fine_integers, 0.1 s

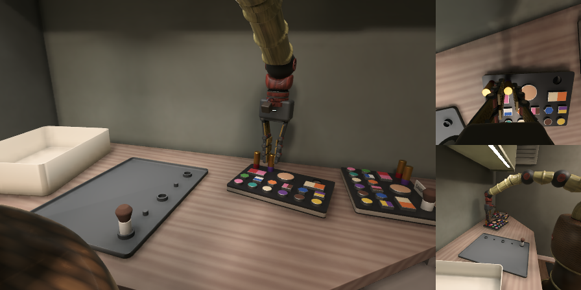R 853 -73 69, -1 0 -100, -14 -99 0, 17. Base. Camera 80 -189 350, 89 34 -31, 37 -93 2
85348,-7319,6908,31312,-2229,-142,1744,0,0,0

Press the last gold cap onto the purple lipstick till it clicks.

85317,-7268,7405,31334,-2236,22,0,-3,-9,0
